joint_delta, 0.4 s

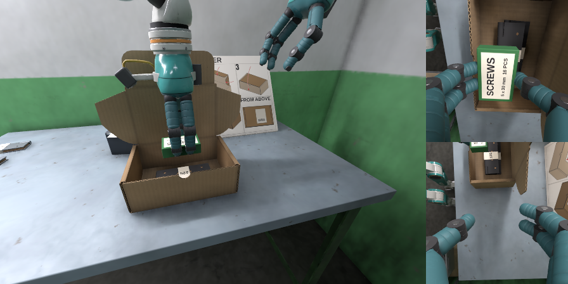R joints 75 63 -44 79 105 -94 33, 525 -244 258, 0 42 -91, 100 1 0, 56, tips 0 -37 146, 12 36 146, -12 36 146. L joints 93 23 -75 74 -93 86 69, 484 -35 123, 0 -1 -100, 100 0 0, 39, tips 0 28 145, 12 -28 146, -12 -28 146. Torso joints 484. Base. Camera 197 -23 268, 86 -22 -47, -25 -97 0

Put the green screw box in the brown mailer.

R500500500499500500499501t500500500i500500500m500499501 L489476492434491484456485t500472489i500524493m500523493 B500500500
